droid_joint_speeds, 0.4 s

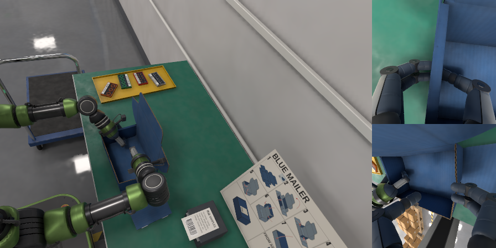R joints 5 6 94 71 -98 95, 502 -85 97, 3 50 -87, 4 -87 -50, 53, tips 0 -32 130, 12 38 133, -12 39 133. L joints -7 -9 101 38 -63 79, 515 122 9, 50 5 -87, 5 -100 -3, 6, tips 0 12 127, 12 -10 129, -12 -10 129. Torso joints 645. Base. Camera 354 -502 913, 40 50 -76, 88 -45 16

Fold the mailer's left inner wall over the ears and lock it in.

[-0.05, -0.13, 0.17, 0.00, 0.03, 0.03, 0.64, 0.000, 0.000, 0.000, 0.000, -0.010, -0.003, 0.000, -0.013, -0.004, 0.06, -0.13, 0.12, 0.02, -0.03, -0.06, 1.00, 0.000, 0.000, 0.000, 0.000, 0.000, 0.000, 0.000, 0.000, 0.000, 0.002, 0.000, 0.000, 0.000]
